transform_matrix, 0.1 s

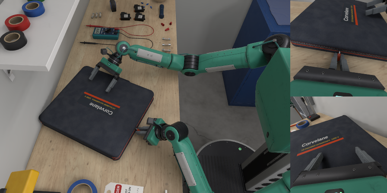R 850 -205 971, 51 68 -53, 80 -60 0, 110. L 636 17 917, 72 -30 -63, -38 -93 0, 10. Camera 589 469 1810, 3 -59 -81, -100 -6 0
right matrix: 0.316 0.801 0.508 0.850 0.424 -0.599 0.679 -0.205 0.848 0.001 -0.529 0.971; gripper: 0.110
left matrix: 0.579 -0.379 0.722 0.636 -0.238 -0.925 -0.295 0.017 0.780 -0.001 -0.626 0.917; gripper: 0.010

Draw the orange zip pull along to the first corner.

right matrix: 0.323 0.802 0.503 0.851 0.447 -0.598 0.665 -0.205 0.834 0.010 -0.552 0.958
left matrix: 0.569 -0.395 0.721 0.620 -0.255 -0.919 -0.302 -0.023 0.782 -0.012 -0.623 0.918; gripper: 0.000
